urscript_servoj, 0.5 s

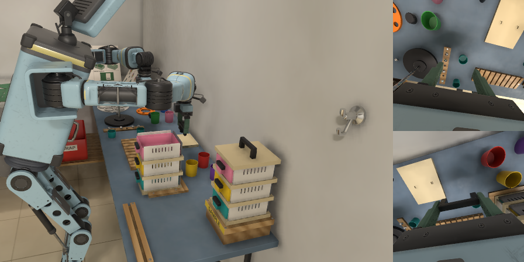R joints 112 21 -96 80 92 -84 60, 551 -92 149, -1 0 -100, 0 -100 0, 85. L joints 103 48 -78 116 88 -97 67, 436 212 190, 0 0 -100, 1 -100 0, 70. Torso joints 452. Base. Camera 103 -1403 738, 34 85 -40, 94 -34 6
servoj([1.9472, 0.3594, -1.6806, 1.3975, 1.6039, -1.4654, 1.0395]) # right
rq_move(58) # right
servoj([1.7971, 0.8454, -1.3682, 2.0280, 1.5316, -1.6958, 1.1771]) # left
rq_move(93) # left
set_torso([0.452])
set_base([0.000, 0.000, 0.0000])

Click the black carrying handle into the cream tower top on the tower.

servoj([1.9474, 0.3652, -1.6801, 1.4038, 1.6039, -1.4642, 1.0402]) # right
rq_move(81) # right
servoj([1.7986, 0.8417, -1.3685, 2.0301, 1.5317, -1.6980, 1.1828]) # left
set_base([0.007, 0.036, -0.0006])
